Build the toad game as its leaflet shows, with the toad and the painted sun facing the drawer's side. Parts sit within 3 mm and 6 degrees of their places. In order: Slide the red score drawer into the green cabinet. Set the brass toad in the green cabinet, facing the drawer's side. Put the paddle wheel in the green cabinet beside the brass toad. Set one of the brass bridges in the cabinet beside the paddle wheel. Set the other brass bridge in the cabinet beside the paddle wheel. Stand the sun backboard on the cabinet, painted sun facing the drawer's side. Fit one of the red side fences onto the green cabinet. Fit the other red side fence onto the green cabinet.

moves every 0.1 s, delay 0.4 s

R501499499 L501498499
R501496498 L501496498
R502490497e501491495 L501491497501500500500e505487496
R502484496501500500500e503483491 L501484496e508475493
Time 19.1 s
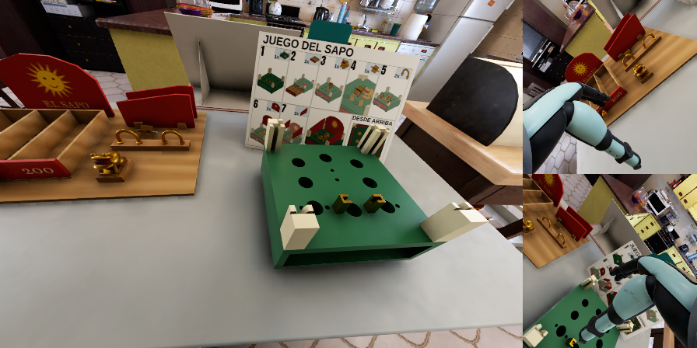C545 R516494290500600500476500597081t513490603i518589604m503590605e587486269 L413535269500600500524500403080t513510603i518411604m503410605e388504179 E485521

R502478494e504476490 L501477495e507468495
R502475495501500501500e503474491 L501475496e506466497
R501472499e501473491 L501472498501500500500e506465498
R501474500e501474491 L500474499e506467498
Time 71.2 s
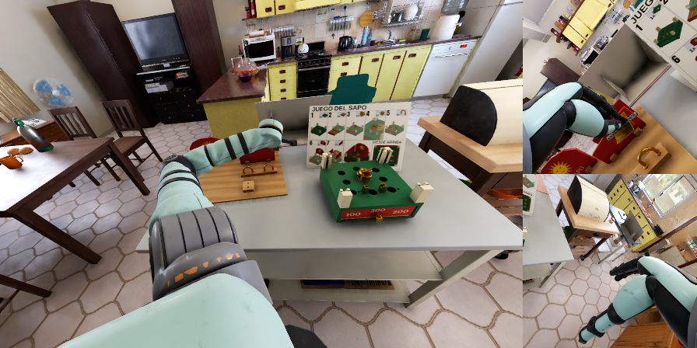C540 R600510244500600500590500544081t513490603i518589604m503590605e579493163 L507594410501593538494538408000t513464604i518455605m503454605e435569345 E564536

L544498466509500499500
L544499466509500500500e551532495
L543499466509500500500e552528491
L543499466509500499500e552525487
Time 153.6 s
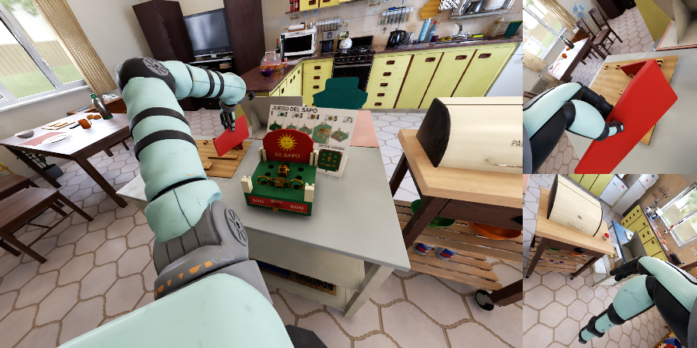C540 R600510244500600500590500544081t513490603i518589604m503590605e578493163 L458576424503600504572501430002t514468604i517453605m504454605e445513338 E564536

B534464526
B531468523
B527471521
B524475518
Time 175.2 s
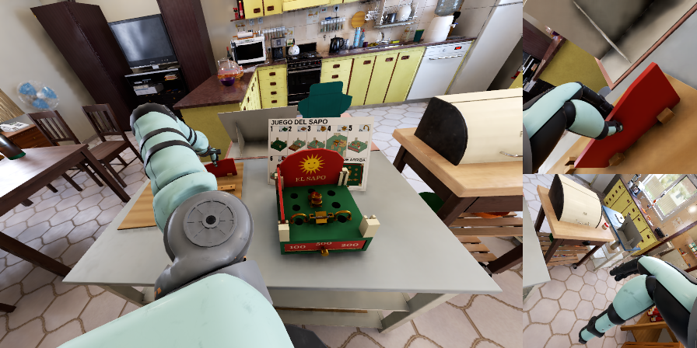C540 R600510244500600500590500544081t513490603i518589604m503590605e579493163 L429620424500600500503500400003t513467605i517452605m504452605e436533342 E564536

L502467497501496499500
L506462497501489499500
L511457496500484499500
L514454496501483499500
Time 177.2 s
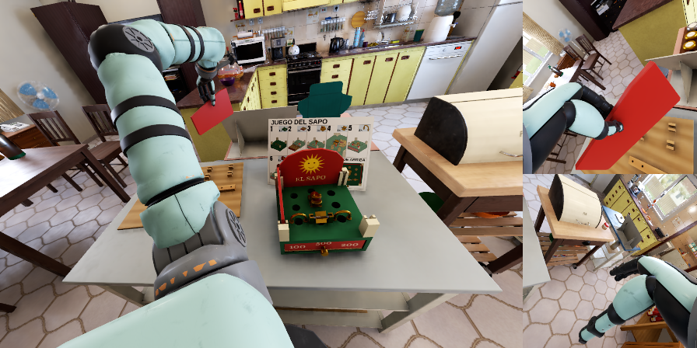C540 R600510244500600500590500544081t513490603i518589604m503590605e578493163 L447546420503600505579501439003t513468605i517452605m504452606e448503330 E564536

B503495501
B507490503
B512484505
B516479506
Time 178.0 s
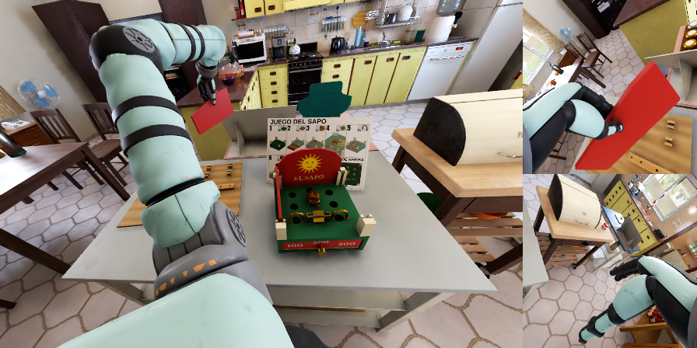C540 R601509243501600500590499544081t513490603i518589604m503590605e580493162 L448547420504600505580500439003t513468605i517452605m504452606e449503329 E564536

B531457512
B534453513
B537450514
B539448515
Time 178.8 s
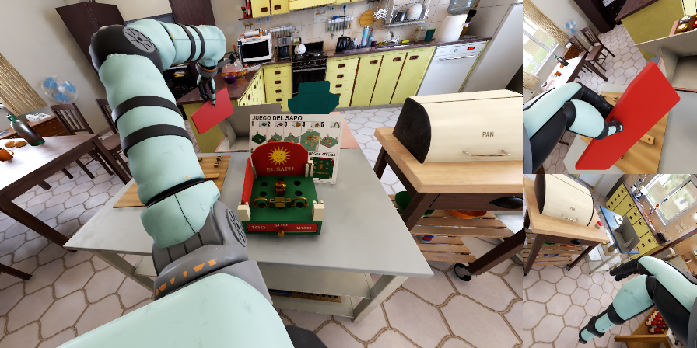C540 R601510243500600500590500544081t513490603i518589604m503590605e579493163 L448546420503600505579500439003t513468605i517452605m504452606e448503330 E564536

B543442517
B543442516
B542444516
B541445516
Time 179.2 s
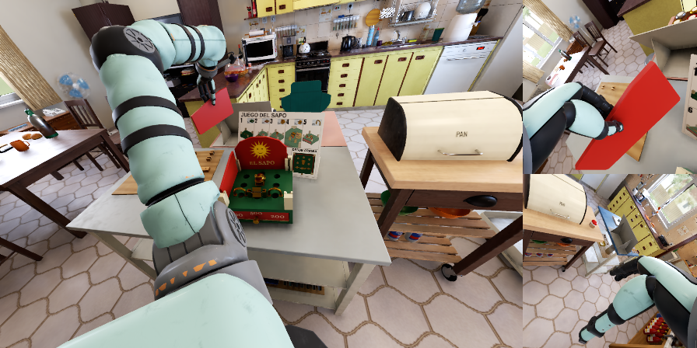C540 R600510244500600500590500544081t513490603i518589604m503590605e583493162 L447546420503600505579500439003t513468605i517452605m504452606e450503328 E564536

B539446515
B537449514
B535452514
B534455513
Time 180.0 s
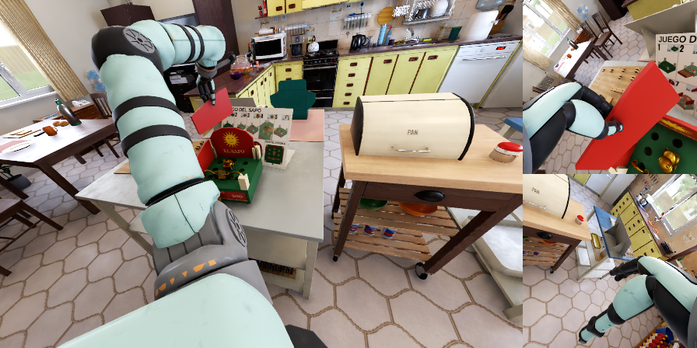C540 R600510244500600500590500544081t513490603i518589604m503590605e578493163 L447546420503600505579501439003t513468605i517452605m504452606e447503330 E564536

B517476507
B513482505
B509487504
B506492502
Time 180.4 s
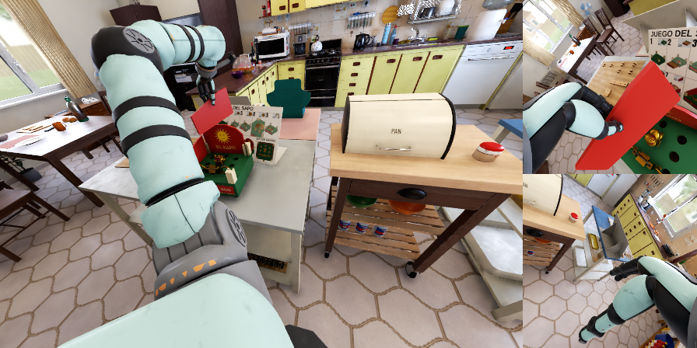C540 R600510244500600500590500544081t513490603i518589604m503590605e579493163 L447546420503600505579501439003t513468605i517452605m504452606e448503329 E564536

hold
hold
hold
hold
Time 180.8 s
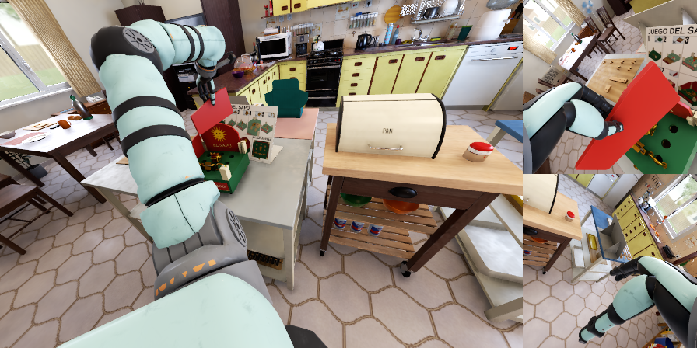C540 R600510244500600500590500544081t513490603i518589604m503590605e577493163 L447546420503600505579501439003t513468605i517452605m504452606e446503331 E564536

Lt502483494m500507496
hold
hold
hold
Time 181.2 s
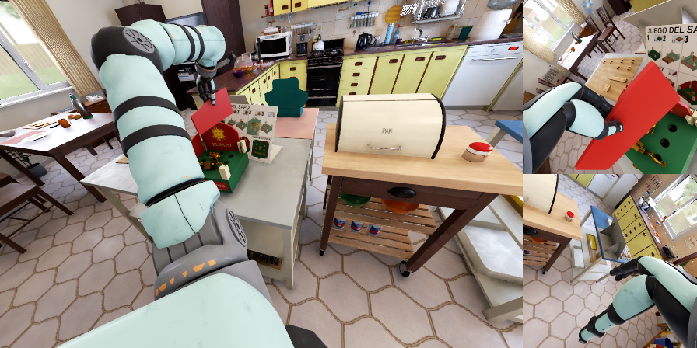C540 R600510244500600500590500544081t513490603i518589604m503590605e578493163 L447546420503600505579500439003t513468605i517452605m504452606e448503330 E564536

hold
L503512498500495500500e499506505
L508527497501489500500e501509509
L512538497501486499500
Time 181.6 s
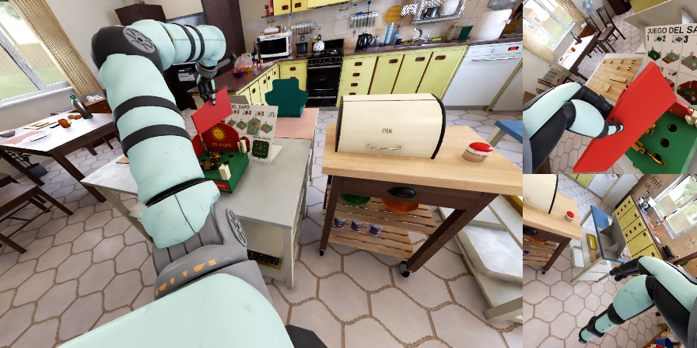C540 R600510244500600500590500544081t513490603i518589604m503590605e578493163 L447546420503600505579501439002t514468605i517452605m504453605e447503330 E564536

L514543497500484499500
L514544497500483499500
L511541497501484499500
L507531497501489499500
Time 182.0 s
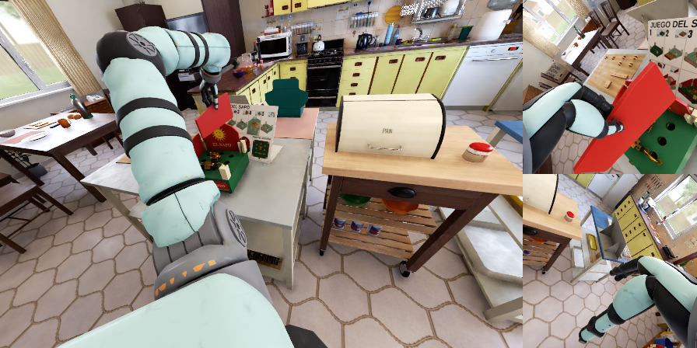C540 R600510244500600500590500544081t513490603i518589604m503590605e579493163 L449552420503600506584501446002t514468605i517452605m504453605e448505332 E564536

L503520497
L500509497500499500500
hold
hold
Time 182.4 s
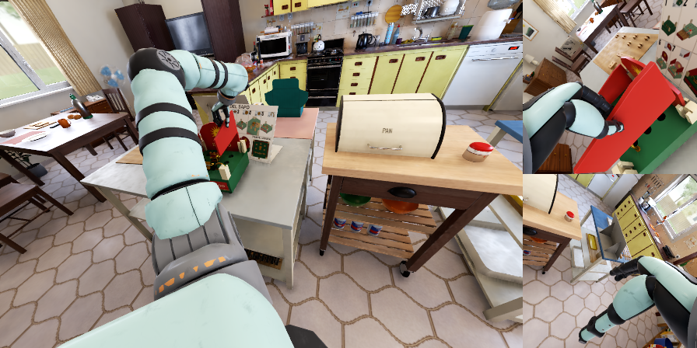C540 R600510244500600500590500544081t513490603i518589604m503590605e578493163 L455572420502600507595500468002t514468605i517452605m504453605e451512339 E564536

hold
L499502500501504499500t500483493m500506498
L498505501502507499500
L498506500502506499500
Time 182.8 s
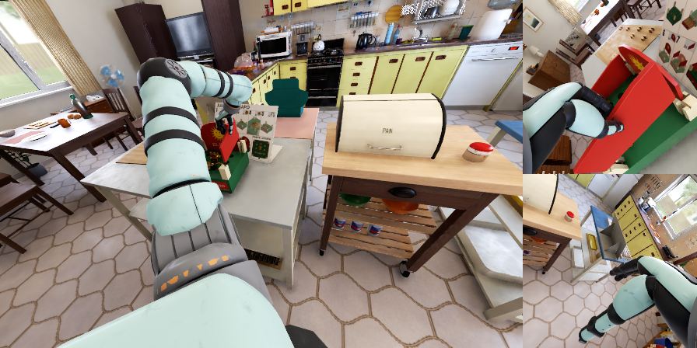C540 R600510244500600500590500544081t513490603i518589604m503590605e578493163 L456578419502600507596500472002t514468605i517452605m504453605e452515341 E564536

L499507499502504499500
L499507499
R500499498 L499506499
L499503499
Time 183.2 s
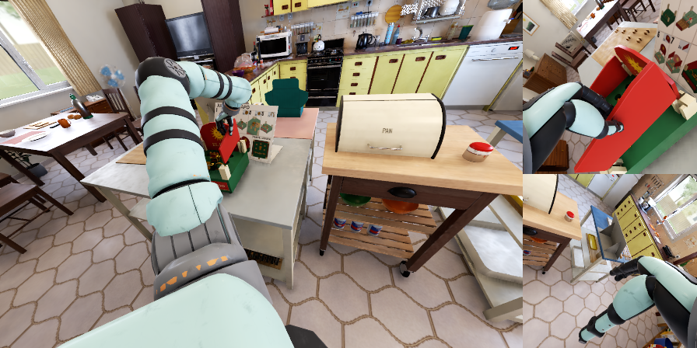C540 R600510244500600500590500544081t513490603i518589604m503590605e578493163 L456580420504600508594499467003t513468605i517452605m503453605e451514340 E564536

L500500498
hold
hold
L497498497500499500500
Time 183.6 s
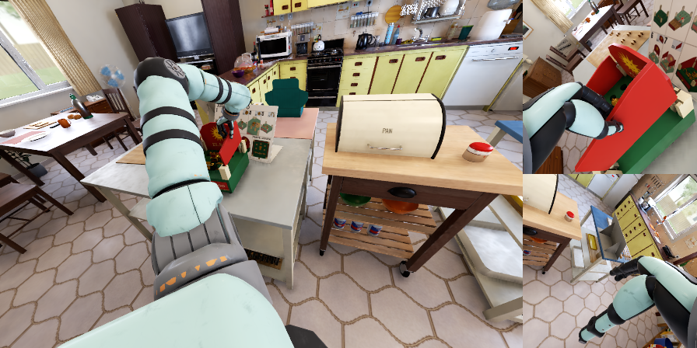C540 R600510244500600500590500544081t513490603i518589604m503590605e578493163 L455584420505599510593499464003t513468605i517452605m503453606e451514341 E564536

L496499496500498500500
L497500496
L498501496
L499502497498500501500
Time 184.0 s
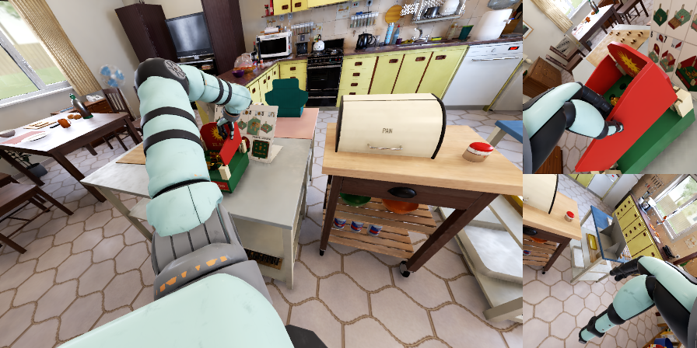C540 R600510244500600500590500544081t513490603i518589604m503590605e578493163 L456584420505599510593499464003t513468605i517452605m503453606e451515341 E564536

L500502499497500501500
L501503501497500501500
L501504501497500501500
L501504501497500501500
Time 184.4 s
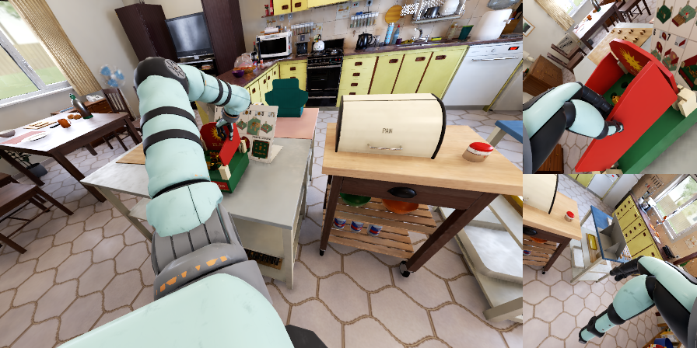C540 R600510244500600500590500544081t513490603i518589604m503590605e578493163 L454585419504599509594499465003t513468605i517452605m503453606e451515341 E564536

L501504501497500501500
L501505502497500501500
L501507502497500501500
L500512501498500500500
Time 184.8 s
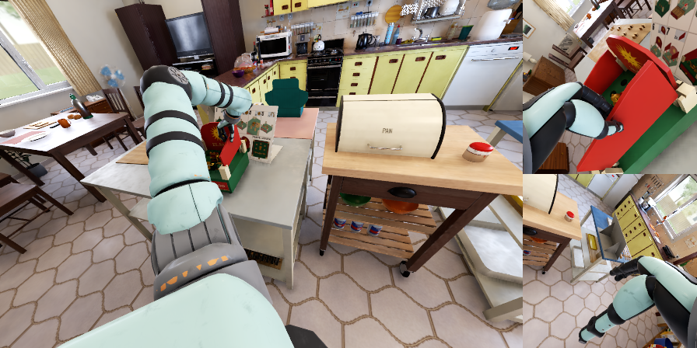C540 R600510244500600500590500544081t513490603i518589604m503590605e578493163 L455588420503600504594499466003t513468605i517452605m503453606e450520344 E564536

L499515500499500500500
L499514499
L500511498
L500505498
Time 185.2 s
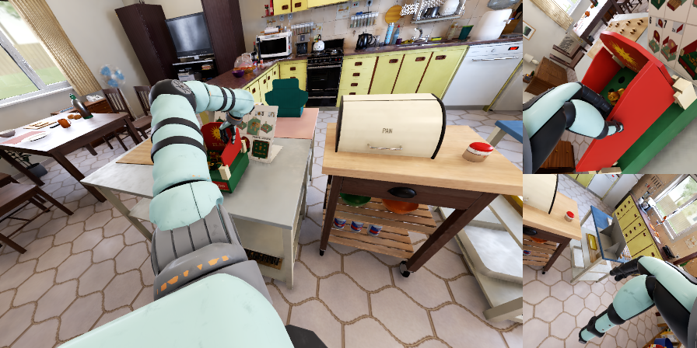C540 R600510244500600500590500544081t513490603i518589604m503590605e578493163 L456591421501600500594499466003t513468605i517452605m503453606e449525346 E564536

hold
hold
Lt500487495i500509497m500505497
L499498498t500496499i500503499m500502499
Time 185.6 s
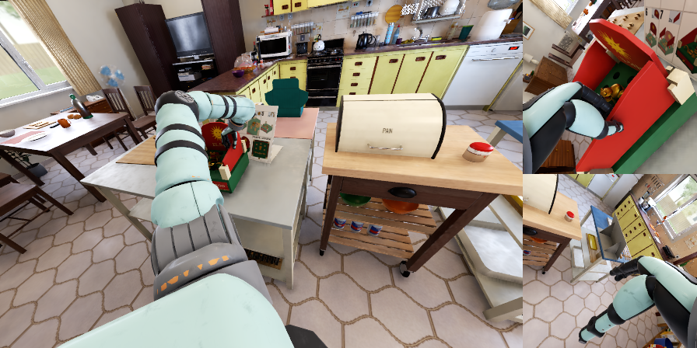C540 R600510244500600500590500544081t513490603i518589604m503590605e578493163 L456598421501600498594498466003t513468605i517452605m503453606e448530348 E564536

Lt500501500i500499500m500499500
Lt500501500m500498500
Lt500501500i500498500m500498500
Lt500502500i500497500m500497500
Lt500506499i500494500m500495500
Lt500511499i500490500m500490500
Lt500509500i500493500m500492500
hold
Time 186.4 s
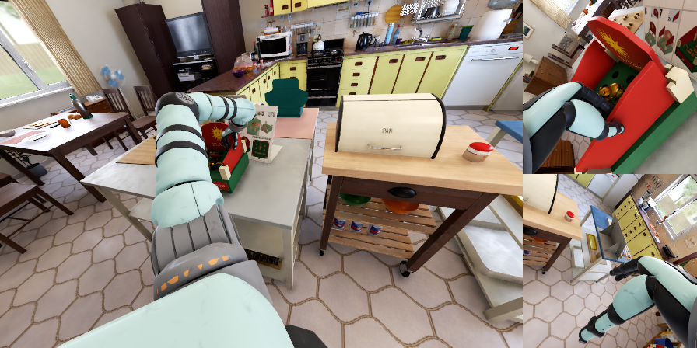C540 R600510244500600500590500544081t513490603i518589604m503590605e578493163 L456598422501600499594498466007t513470605i518450606m503451606e448531348 E564536

hold
hold
L499496498
L499486498
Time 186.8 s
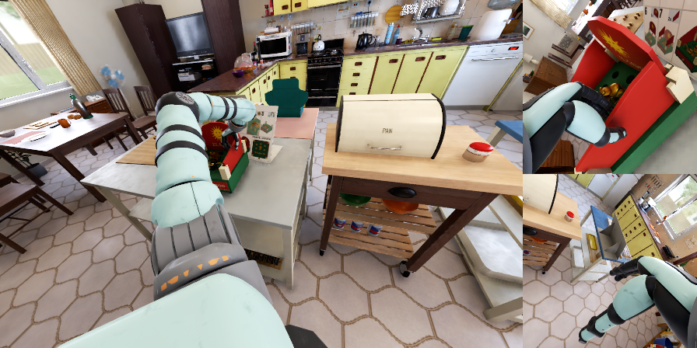C540 R600510244500600500590500544081t513490603i518589604m503590605e578493163 L456598422501600499594498466025t513479605i518441606m503442606e448531348 E564536

L500474498
L500461497
L499451496
L497446493
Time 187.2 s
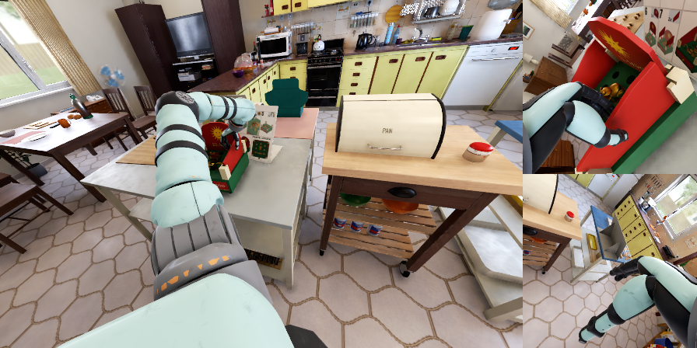C540 R600510244500600500590500544081t513490603i518589604m503590605e578493163 L456597421501600499594498466027t513481605i518441606m503441606e448530348 E564536

L496447488
L493455477
L489467466e495463469
L485486459e484472468
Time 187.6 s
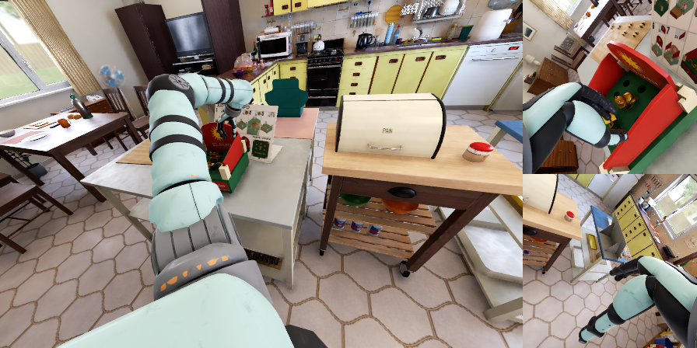C540 R600510243500600500590500544081t513490603i518589604m503590605e578493163 L455580421501600499594499466027t513481605i518441606m503441606e450522345 E564536

L484503458e477484471
L488510467e483492480
L492510479
L497505489
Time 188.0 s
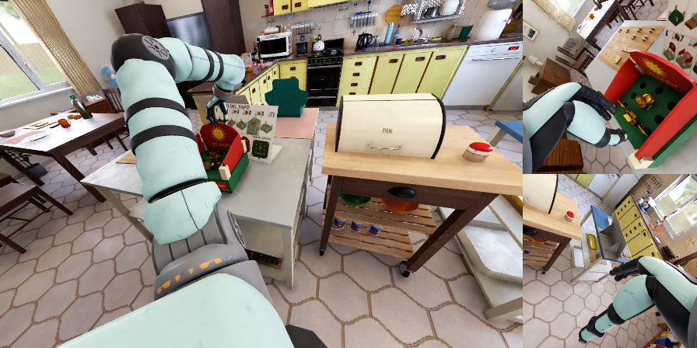C540 R600510244500600500590500544081t513490603i518589604m503590605e578493163 L452564410501600500594499466027t513481605i518441606m503441606e450506334 E564536

L500501496
hold
L499498498
hold
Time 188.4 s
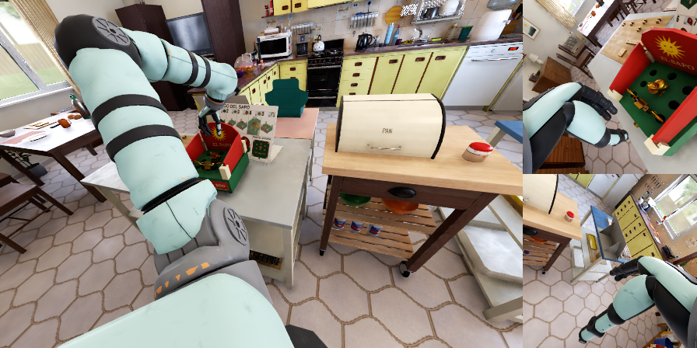C540 R600510244500600500590500544081t513490603i518589604m503590605e579493163 L448568398501600499594499466027t513481605i518441606m503441606e443500323 E564536

hold
hold
hold
hold
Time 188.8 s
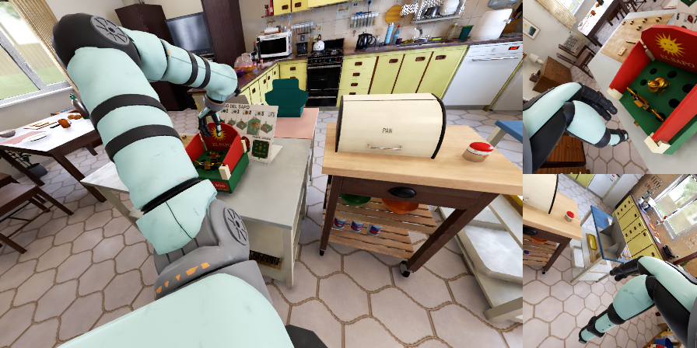C540 R600510244500600500590500544081t513490603i518589604m503590605e578493163 L448568398501600499594499466027t513481605i518441606m503441606e443500323 E564536

hold
hold
hold
hold
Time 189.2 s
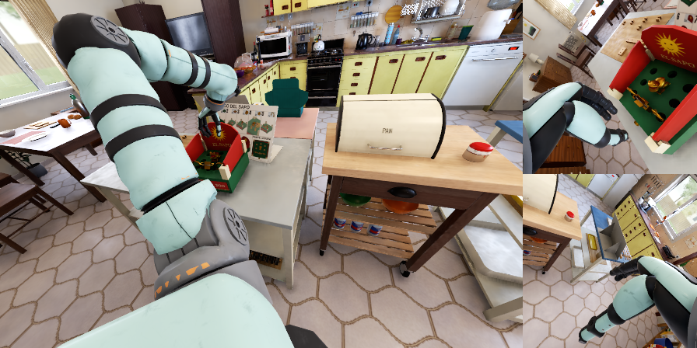C540 R600510244500600500590500544081t513490603i518589604m503590605e578493163 L448568398501600499594499466027t513481605i518441606m503441606e443500323 E564536

hold
hold
hold
hold
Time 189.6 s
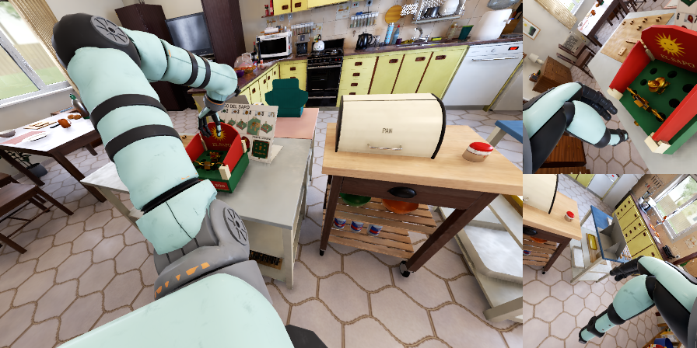C540 R600510244500600500590500544081t513490603i518589604m503590605e578493163 L448568398501600499594498466027t513481605i518441606m503441606e443500323 E564536

done
